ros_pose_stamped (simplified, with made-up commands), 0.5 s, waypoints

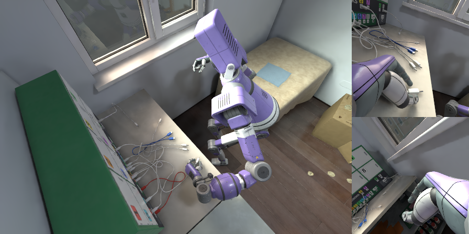R 278 -282 127, 22 91 -36, 97 -24 0, 13, tips 15 27 124, 15 66 125, 6 44 74, -10 41 66. L 250 373 18, -29 -71 -64, -93 37 0, 12, tips 15 -28 124, 15 -66 126, 6 -43 74, -10 -40 66. Base. Camera 266 693 1006, 12 -53 -84, -99 -11 -7
right_pose: {position: {x: 0.2776, y: -0.2815, z: 0.1273}, orientation: {x: -0.649, y: -0.507, z: -0.446, w: 0.350}}
right_gripper: {position: 0.0126}
right_thumb: {thumb_x: 0.0150, thumb_y: 0.0273, thumb_z: 0.1244}
right_index: {index_x: 0.0150, index_y: 0.0662, index_z: 0.1250}
right_middle: {middle_x: 0.0061, middle_y: 0.0437, middle_z: 0.0745}
right_ring: {ring_x: -0.0104, ring_y: 0.0406, ring_z: 0.0661}
left_pose: {position: {x: 0.2500, y: 0.3732, z: 0.0179}, orientation: {x: 0.507, y: -0.750, z: 0.237, w: 0.351}}
left_gripper: {position: 0.0120}
left_thumb: {thumb_x: 0.0149, thumb_y: -0.0276, thumb_z: 0.1242}
left_index: {index_x: 0.0149, index_y: -0.0659, index_z: 0.1257}
left_middle: {middle_x: 0.0063, middle_y: -0.0433, middle_z: 0.0740}
left_ring: {ring_x: -0.0101, ring_y: -0.0404, ring_z: 0.0660}
base: {forward: 0.0000, left: 0.0000, turn_left: 0.000}

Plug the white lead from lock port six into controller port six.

right_pose: {position: {x: 0.2776, y: -0.2818, z: 0.1272}, orientation: {x: -0.649, y: -0.507, z: -0.446, w: 0.350}}
right_gripper: {position: 0.0121}
right_thumb: {thumb_x: 0.0148, thumb_y: 0.0271, thumb_z: 0.1238}
right_index: {index_x: 0.0151, index_y: 0.0666, index_z: 0.1251}
right_middle: {middle_x: 0.0057, middle_y: 0.0431, middle_z: 0.0741}
right_ring: {ring_x: -0.0104, ring_y: 0.0406, ring_z: 0.0662}
left_pose: {position: {x: 0.2498, y: 0.3733, z: 0.0138}, orientation: {x: 0.507, y: -0.750, z: 0.237, w: 0.351}}
left_gripper: {position: 0.0057}
left_thumb: {thumb_x: 0.0150, thumb_y: -0.0326, thumb_z: 0.1243}
left_index: {index_x: 0.0159, index_y: -0.0599, index_z: 0.1257}
left_middle: {middle_x: 0.0061, middle_y: -0.0436, middle_z: 0.0739}
left_ring: {ring_x: -0.0101, ring_y: -0.0404, ring_z: 0.0661}
base: {forward: 0.0000, left: -0.0002, turn_left: 0.000}
